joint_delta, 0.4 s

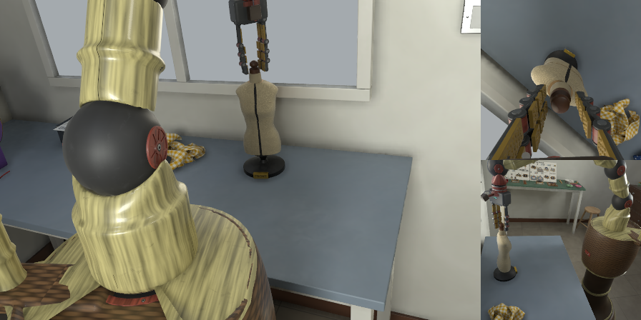R joints 6 34 18 62 0 66 142, 755 -71 335, -1 0 -100, -54 84 0, 42. Torso joints 304. Base. Camera -430 -268 692, 86 20 -48, 16 -98 -11

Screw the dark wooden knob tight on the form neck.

R500480482497500543500523 B500500500
